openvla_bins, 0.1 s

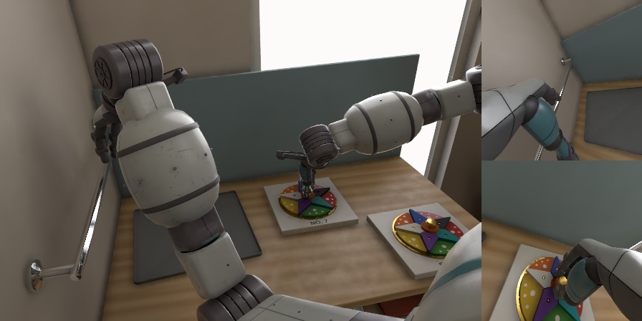R 213 90 1123, 4 86 52, 20 -51 83, 18, tips 23 38 153, 34 75 155, 10 78 155. L -236 4 744, 5 86 50, 74 30 -60, 119, tips 21 14 152, 30 -130 154, 6 -130 154. Base. Camera 723, -5 -86 -50

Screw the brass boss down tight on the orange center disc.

128 128 128 131 162 147 8 128 128 128 128 128 128 128 128 128 128 128 128 128 128 128 255 128 128 128 128 128 128 128 128 128 128 128 128
